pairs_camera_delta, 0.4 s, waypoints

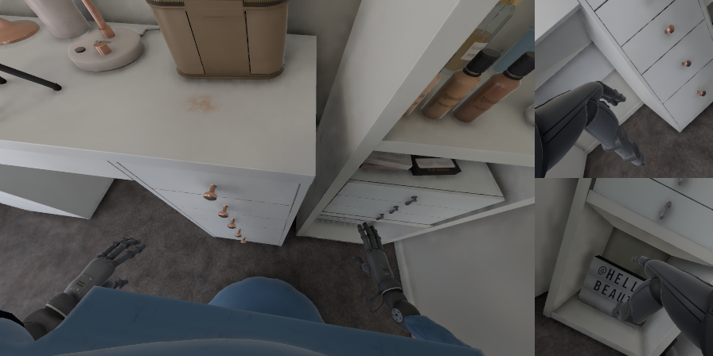R 342 279 693, -20 1 98, 12 -99 3, 96, tips 18 22 123, 33 143 96, 6 153 101, -22 144 97. L -415 261 552, 13 13 98, -31 95 -8, 96, tips 17 13 122, 29 -102 125, 6 -107 125, -18 -107 121. Camera 993, 0 -48 -88

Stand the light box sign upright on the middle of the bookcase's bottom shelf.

R: position x=-8 y=+21 z=-11 rotation rx=+0.0 ry=+1.0 rz=-0.2 thumb thumb_x=+0 thumb_y=-1 thumb_z=+0 index index_x=+0 index_y=-1 index_z=+1 middle middle_x=+0 middle_y=+0 middle_z=+0 ring ring_x=+0 ring_y=+0 ring_z=+0 | L: position x=+0 y=+0 z=-1 rotation rx=-0.2 ry=-0.1 rz=+0.0 thumb thumb_x=+0 thumb_y=-1 thumb_z=+0 index index_x=+0 index_y=-3 index_z=-1
